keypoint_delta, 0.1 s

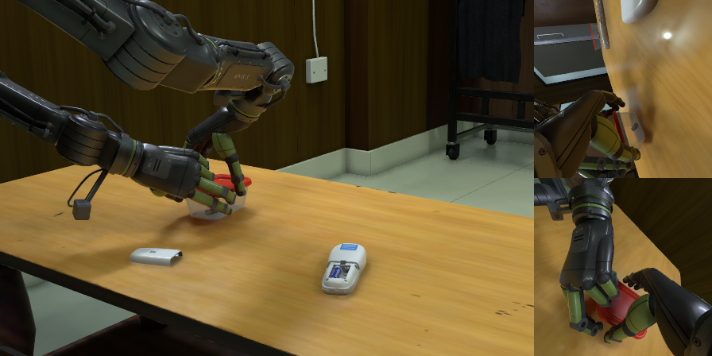R -103 377 1378, -1 100 0, -86 -1 51, 96, tips 15 -9 124, 21 104 125, 4 103 125, -12 104 122, -28 102 103. L -118 397 1353, 43 56 71, -86 0 52, 84, tips 15 3 124, 23 -96 126, 6 -97 125, -10 -40 66, -21 -39 60. Camera 430, -1 26 97, 100 3 0

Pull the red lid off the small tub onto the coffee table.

R501504500500501500500501501t500500500i500499500m500500500r500500500 L507502512503501497496501501t500500500i500500500m500500500r500500500l500500500
